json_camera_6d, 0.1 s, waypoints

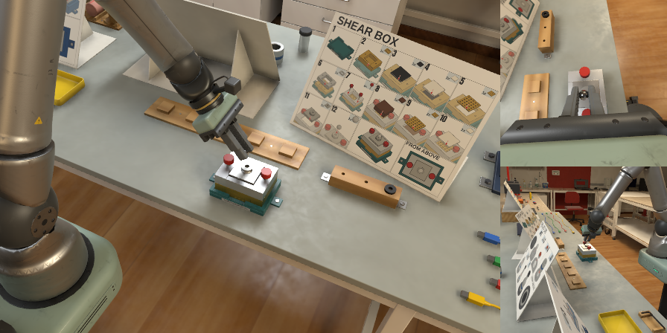R -12 -34 970, 55 74 39, -42 65 -64, 16. Base. Camera 802, 5 -69 -73
{"arm": {"position": [-0.012, -0.034, 0.970], "rotation": [0.724, -0.184, -0.665, -0.421, 0.646, -0.637], "gripper": 0.016}, "base": [0.000, 0.000, 0.000]}

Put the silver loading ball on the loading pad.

{"arm": {"position": [-0.021, -0.030, 0.973], "rotation": [0.725, -0.186, -0.664, -0.420, 0.644, -0.639], "gripper": 0.000}, "base": [0.000, -0.001, 0.000]}
